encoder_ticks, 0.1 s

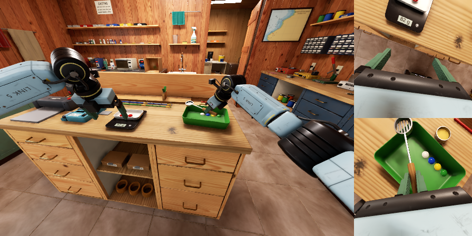R joints 82 8 -55 44 -119 71 -23, 709 -72 93, 49 32 -81, 74 -64 20, 17. L joints 96 64 -75 112 -99 94 53, 473 331 153, 40 5 -92, 14 -99 1, 110. Torso joints 203. Camera 111 13 380, 86 12 -50, 14 -99 0
2979,2134,1425,2550,693,2856,1783,17,3139,2777,1198,3317,919,3117,2656,110,203

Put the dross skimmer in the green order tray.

3009,2115,1435,2426,724,2826,1646,0,3139,2778,1198,3317,919,3117,2656,110,203
